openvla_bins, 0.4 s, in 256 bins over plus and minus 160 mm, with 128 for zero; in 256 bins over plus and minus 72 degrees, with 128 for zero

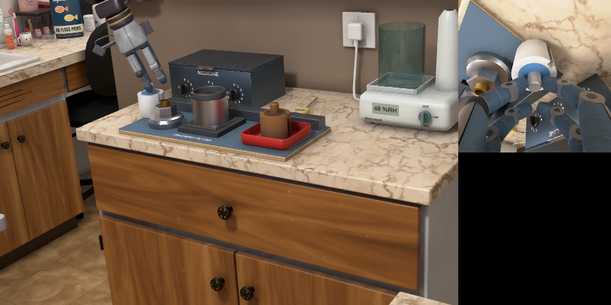R -173 -168 1682, 44 82 37, -13 -35 93, 15, tips 19 -15 146, 18 16 146, -18 10 146, -18 -11 146. Camera 517, -8 -93 -35

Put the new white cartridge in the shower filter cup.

128 117 123 128 128 128 0 128 148 116 128 101 110 128 103 111 128 154 110
